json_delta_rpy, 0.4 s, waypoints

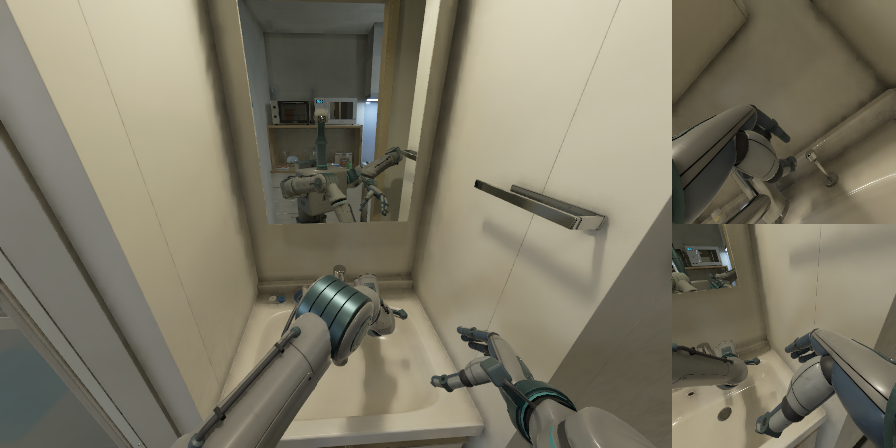R 462 -22 271, 29 64 -72, 95 -30 12, 93, tips 15 -10 122, 21 103 119, 4 105 123, -13 105 119, -28 101 98. L 765 240 88, 59 36 -73, -62 -38 -69, 1, tips 15 -36 123, 22 -74 123, 5 -30 84, -8 -26 81, -16 -28 72. Camera 132 42 651, 81 42 -42, 46 -89 0

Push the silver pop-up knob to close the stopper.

{"right": {"position": {"x": -0.1, "y": -0.1, "z": 0.2}}, "left": {"position": {"x": 8.9, "y": -7.7, "z": -22.9}, "rotation": {"roll": 0.8, "pitch": -1.6, "yaw": 0.6}, "grip": 0.00, "thumb": {"thumb_x": -1.5, "thumb_y": -6.1, "thumb_z": -1.7}, "index": {"index_x": 0.0, "index_y": -0.6, "index_z": 0.0}, "middle": {"middle_x": 0.3, "middle_y": 1.6, "middle_z": -0.5}, "ring": {"ring_x": -0.1, "ring_y": 0.5, "ring_z": -2.7}, "little": {"little_x": 0.8, "little_y": -0.6, "little_z": 1.4}}}
